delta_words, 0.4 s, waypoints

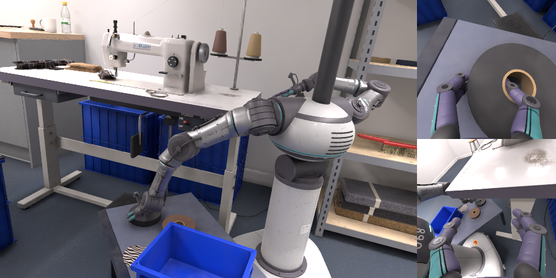R 294 209 1129, -87 47 -12, 0 24 97, 68, tips 0 -40 96, 8 39 97, -8 39 97. L -209 656 909, -43 74 52, 77 0 64, 34, tips 0 25 96, 8 -21 97, -8 -21 97. Camera 673, 3 34 94, 100 -9 0

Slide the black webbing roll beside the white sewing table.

R left 17 down 100 near 5 tipaway 6 ccw 7 tipright 6 close 2t500501500i500499499m500499499 L right 46 down 1 away 50 cw 11 close 15t500490498i500510498m500511498
